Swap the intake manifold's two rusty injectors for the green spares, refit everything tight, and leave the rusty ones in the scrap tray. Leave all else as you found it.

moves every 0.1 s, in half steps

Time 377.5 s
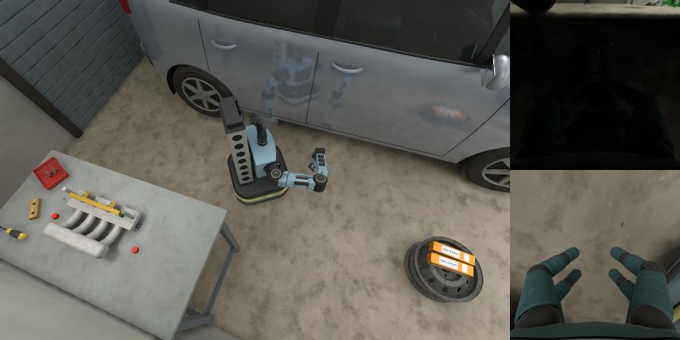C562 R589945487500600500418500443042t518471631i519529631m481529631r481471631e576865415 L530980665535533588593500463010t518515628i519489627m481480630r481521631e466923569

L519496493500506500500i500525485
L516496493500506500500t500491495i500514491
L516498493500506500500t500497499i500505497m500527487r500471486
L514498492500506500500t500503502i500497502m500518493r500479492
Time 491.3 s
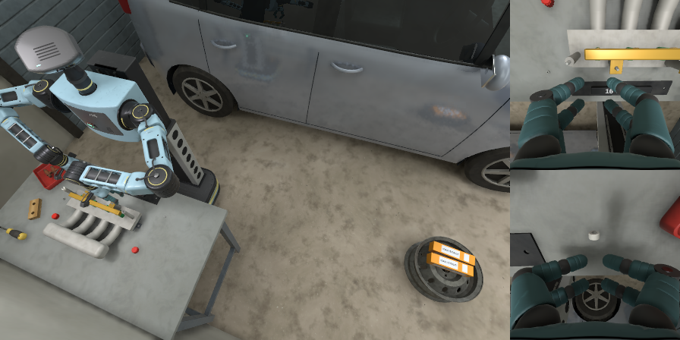C562 R256777400506598516406500535016t519484609i519517609m481516609r481484609e205687439 L334739346500600501406500535030t519524631i519477631m481476631r481523631e410685337

L502500501
hold
R502500501t500505500i500495500m500495500r500505500
R503502502
R502506504t500505500i500495500m500495500r500505500
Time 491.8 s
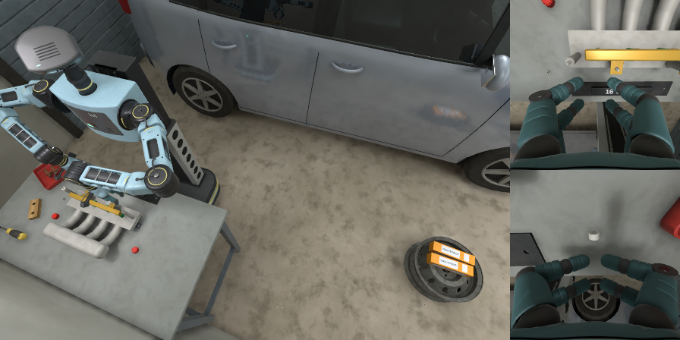C562 R256777400506598517406499535010t519488609i519513609m481513609r481487609e205688438 L334739346500600500406500535032t519524631i519476631m481476631r481524631e410685337

R504508505498498499500t500505500i500495500m500495500r500505500e501510506
R502512504t500505500i500495500m500495500r500505500e502514504
R502518504t500505500i500495500m500495500r500505500
R502524501t500504500i500495500m500495500r500505500
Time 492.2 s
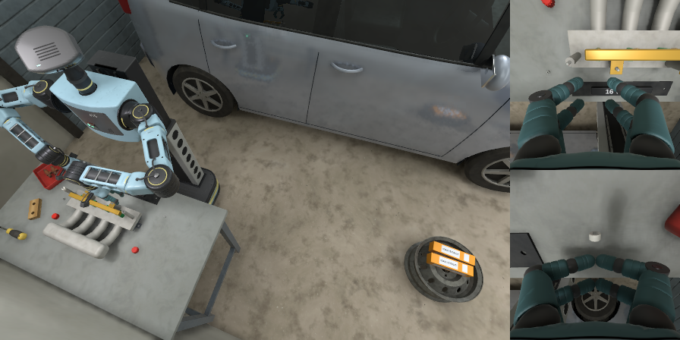C562 R257779401506599516406500534000t519493609i519508609m481507609r481493609e205689439 L334739346500600500406500535032t519524631i519476631m481476631r481524631e410685337

R500524496t500501499i500498499m500498499r500502499
R497518489t500502499i500497498m500497498r500503498
R495510485m500497497
R493502484i500497498r500503498
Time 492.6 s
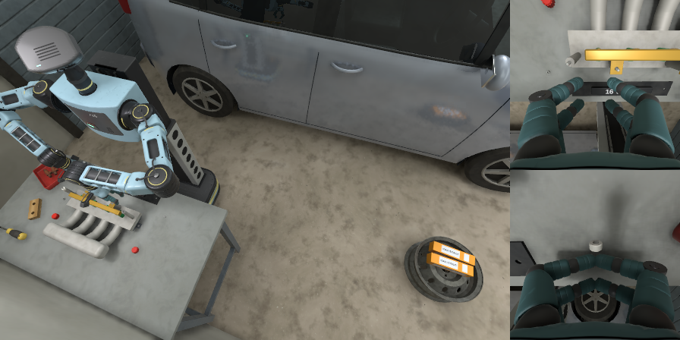C562 R256783399506599516406500534000t519494609i519507609m481506609r481494609e205691436 L334739346500600500406500535032t519524631i519476631m481476631r481524631e410685337

R495500482t500502499m500497498
R495498482
R495494482493500503500t500498499i500501499m500501499r500499499
R493486484487500506500t500490500i500508500m500509500r500491500
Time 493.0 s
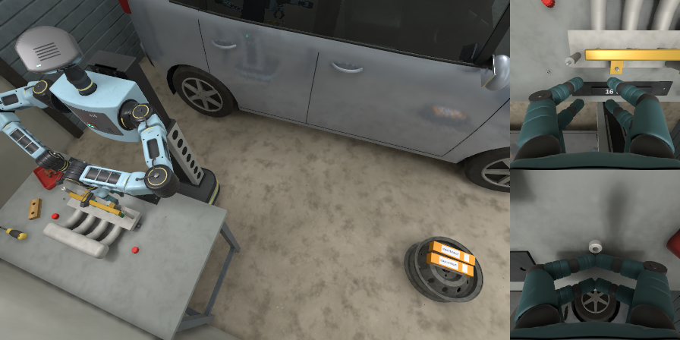C562 R255783396506599515406500534000t519494609i519507609m481506609r481493609e205690435 L334739346500600500406500535032t519524631i519476631m481476631r481524631e410685337

R494478487478500509500t500486500i500513500m500514500r500486500
R495474490472500511500t500488500i500512500
R499480494478500509500m500508500
hold
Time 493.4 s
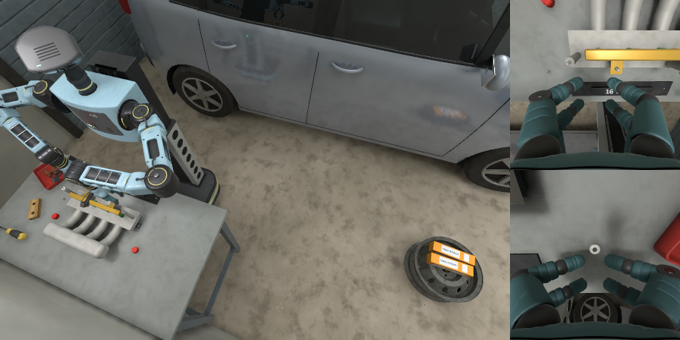C562 R254779393501600502406500534023t519480609i519519609m481519609r481481609e205689440 L334739346500600500406500535032t519524631i519476631m481476631r481524631e410685337

R503496499494500501500
hold
hold
hold
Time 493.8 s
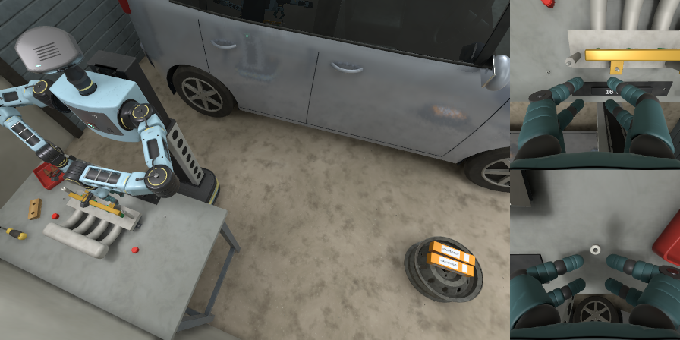C562 R254779393500600500406500534025t519479609i519521609m481521609r481480609e205689441 L334739346500600500406500535032t519524631i519476631m481476631r481524631e410685337

R501512503
R499524502
R500534500500502500500
R500534500
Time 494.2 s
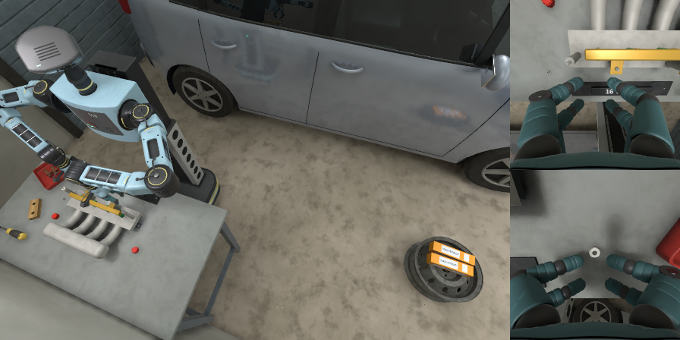C562 R254782393500600500406500534025t519479609i519521609m481521609r481480609e205690439 L334739346500600500406500535032t519524631i519476631m481476631r481524631e410685337

R502528501
R502520501500500500500
hold
hold
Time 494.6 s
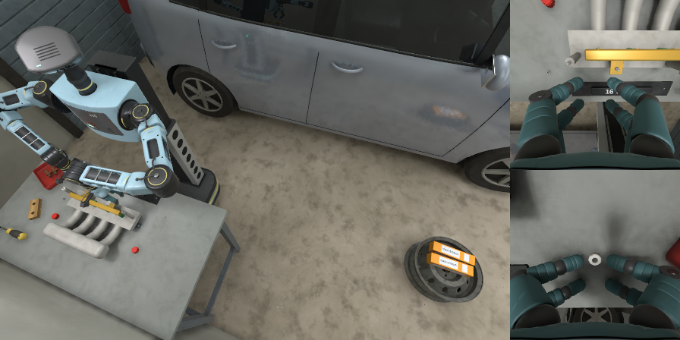C562 R254786393500600500406500534025t519479609i519521609m481521609r481480609e205692437 L334739346500600500406500535032t519524631i519476631m481476631r481524631e410685337

hold
hold
Rt500505500i500495500m500495500r500505500
hold
Rt500505500
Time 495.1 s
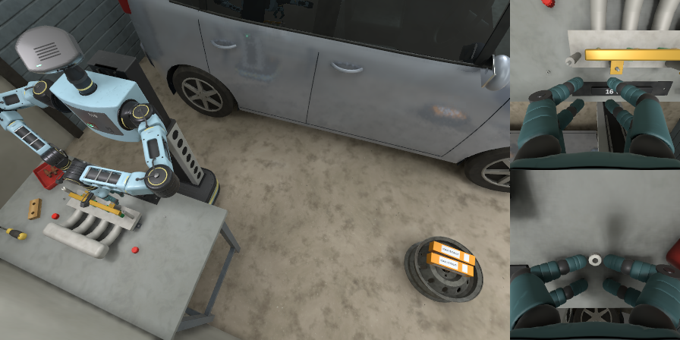C562 R254786393500600500406500534017t519484609i519517608m481517608r481483609e206692437 L334739346500600500406500535032t519524631i519476631m481476631r481524631e410685337

Rt500505501i500496501m500496501r500505501
Rt500504501i500496501m500496501
Rt500505501i500496501m500496501r500504501
Rt500499500i500501500m500495500r500505500
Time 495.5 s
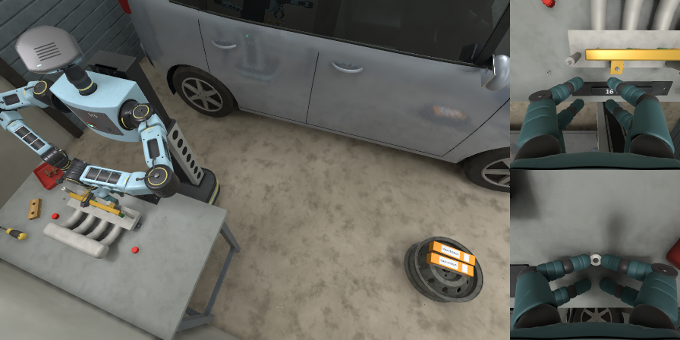C562 R254786393500600500406500534010t519488610i519514609m481513609r481488609e206692437 L335739346500600500406500535032t519524631i519476631m481476631r481524631e410685337

Rt500499500i500501500m500495500r500505500
Rm500495500r500505500
Rm500495500r500505500
Rm500495500r500504500
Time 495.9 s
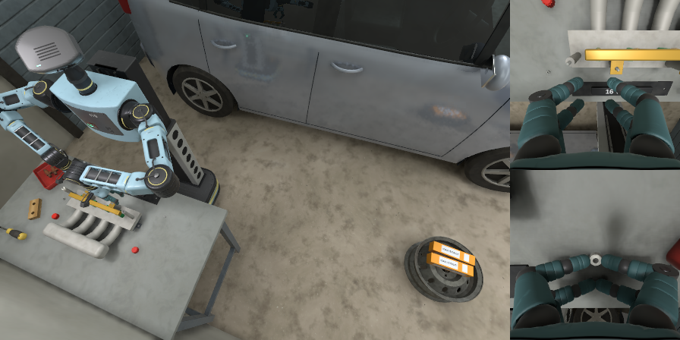C562 R254786393500600500406500534011t519487609i519515609m481507609r481494609e206692437 L334739346500600500406500535032t519524631i519476631m481476631r481524631e410685337

Rt500501499i500498499m500499499r500501499
Rt500502499i500497498m500499498r500501498
hold
R499498502t500502499i500497499m500498498r500502498
R499494502
R501488503i500497499
R502486501
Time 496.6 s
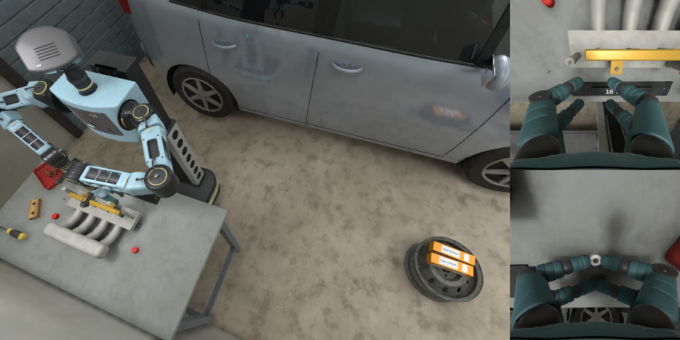C562 R254785393500600500406500534010t519488608i519514609m481507608r481494608e205691438 L334739346500600500406500535032t519524631i519476631m481476631r481524631e410685337

R502486501
hold
hold
hold
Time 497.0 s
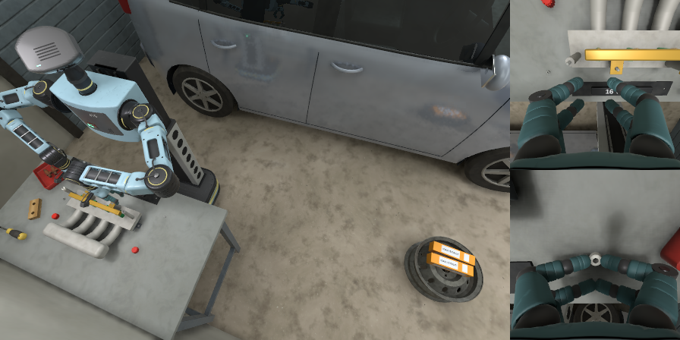C562 R254784393500600500406500535010t519488608i519514609m481507608r481494608e205691439 L334739346500600500406500535032t519524631i519476631m481476631r481524631e410685337

hold
R499492497
R497484493
R495470485
R494458480
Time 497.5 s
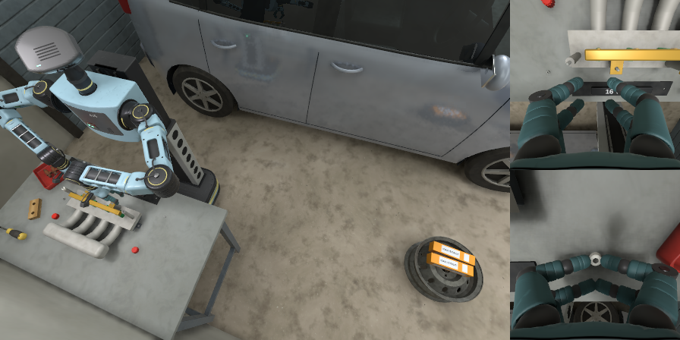C562 R253781392500600500406500534010t519488608i519514609m481507608r481494608e205690439 L334739346500600500406500535032t519524631i519476631m481476631r481524631e410685337

R495444473
R499436468
R507428467
R517426468e499476471
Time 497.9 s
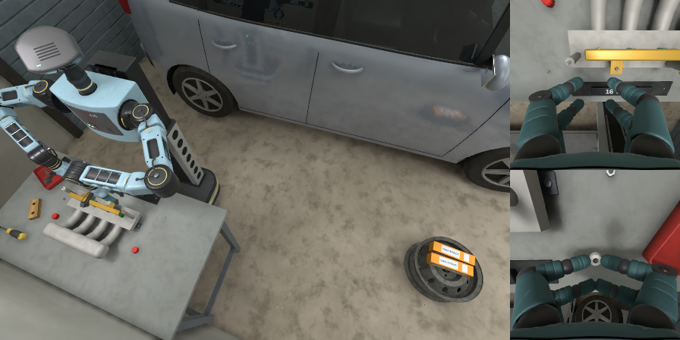C562 R253771387500600500406500535010t519488608i519514609m481507608r481494608e205688439 L334739346500600500406500535032t519524631i519476631m481476631r481524631e410685337

R529426469e501478461
R542430467e501476446
R556440467e506482430
R566452466
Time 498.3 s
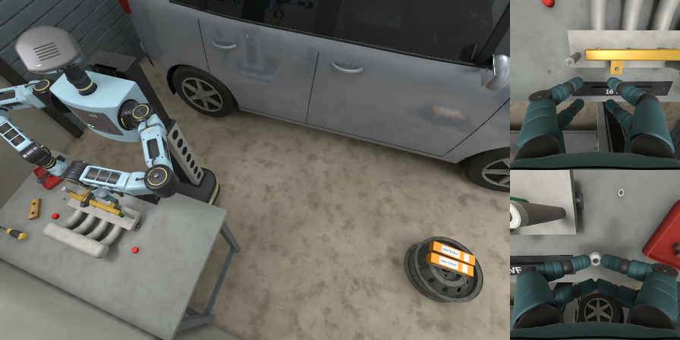C562 R259760381500600500406500535010t519488608i519514609m481507608r481494608e205684431 L334739346500600500406500535032t519524631i519476631m481476631r481524631e410685337

R573462466
R578472466
R579478465
R579482465
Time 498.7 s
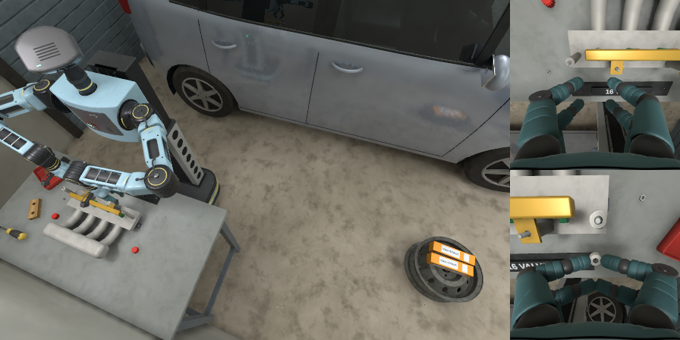C562 R272754375500600500406500535010t519488608i519514609m481507608r481494608e209682415 L334739346500600500406500535032t519524631i519476631m481476631r481524631e410685337

R572488460
R567494457
R556500455
R548504457
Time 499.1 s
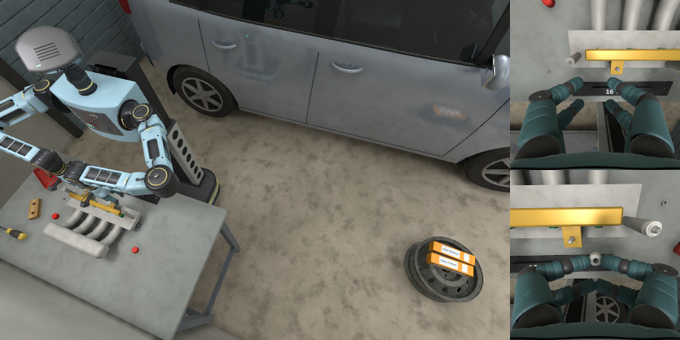C562 R283753368500600500406500534010t519488608i519514609m481507608r481494608e216683401 L335739346500600500406500535032t519524631i519476631m481476631r481524631e410685337

R534506465
R523506474
R511504486
hold
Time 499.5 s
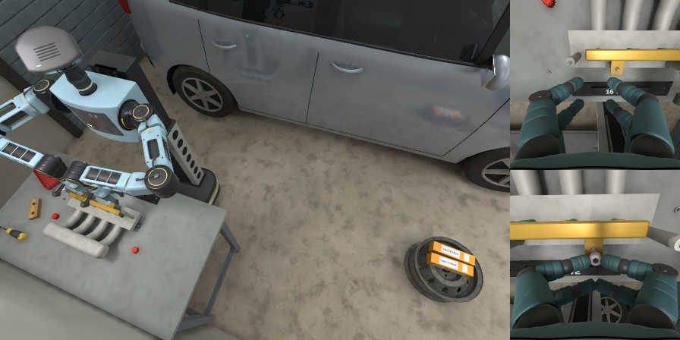C562 R288754363500600500406500534010t519488608i519514609m481507608r481494608e221684396 L335739346500600500406500535032t519524631i519476631m481476631r481524631e410685337

hold
hold
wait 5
R499502502
R499506502
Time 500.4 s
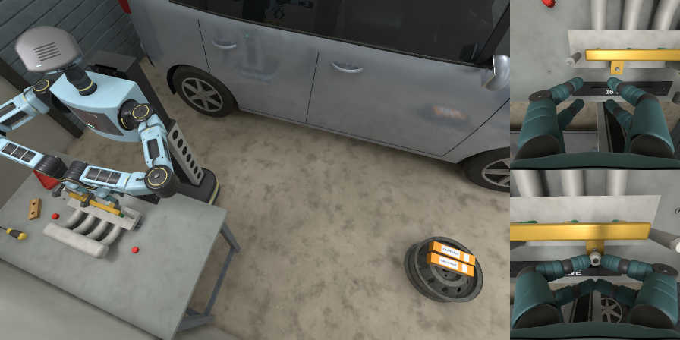C562 R288754363500600500406500534010t519488608i519514609m481507608r481494608e221684396 L335739346500600500406500535032t519524631i519476631m481476631r481524631e410685337

R499510502
R501510503
R502510501
R502508501
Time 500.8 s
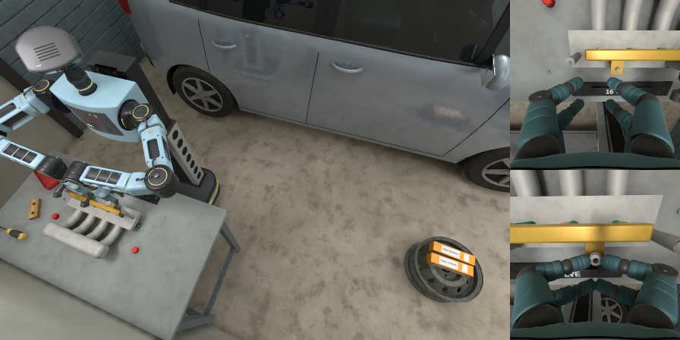C562 R288756362500600500406500535010t519488608i519514609m481507608r481494608e221685395 L335739346500600500406500535032t519524631i519476631m481476631r481524631e410685337

R501506503
R501502503500498500500
hold
hold
